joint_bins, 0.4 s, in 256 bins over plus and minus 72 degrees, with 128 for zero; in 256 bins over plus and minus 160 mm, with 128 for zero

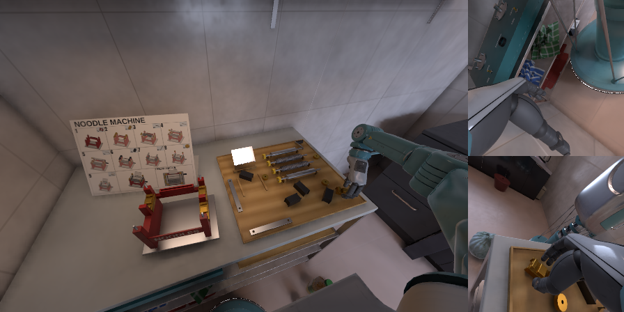R joints 62 63 -65 45 -83 108 21, 357 -558 835, 0 0 -100, -75 66 0, 38, tips 15 20 124, 22 73 125, 4 74 125. L joints -55 20 0 110 0 -35 1, 25 337 610, -38 27 -89, -88 21 43, 96, tips 15 12 123, 21 -106 124, 4 -106 125. Torso joints 299. Base. Head -17 43. Camera 150 -25 1359, 69 -22 -69, -30 -95 0

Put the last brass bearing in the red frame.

127 126 128 125 127 127 126 102 128 128 128 128 128 128 128 128 128 128 128 128 128 128 128 128 255 128 128 128 128 128 128 128 128 128 128 128 128 128 128 128
